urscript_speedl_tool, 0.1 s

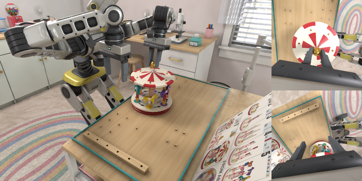R -72 286 617, 0 100 0, -74 0 67, 76. L 81 304 774, -12 98 -13, -74 0 67, 27. Base. Camera 527, 0 50 87, 100 0 0

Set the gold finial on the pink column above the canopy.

speedl(in_tool([0.000, 0.000, 0.000, 0.00, 0.00, 0.00]), a=5) # right
rq_move(78) # right
speedl(in_tool([0.001, 0.000, 0.011, -0.04, 0.19, -0.01]), a=5) # left
rq_move(212) # left
set_base([0.000, 0.000, 0.00])
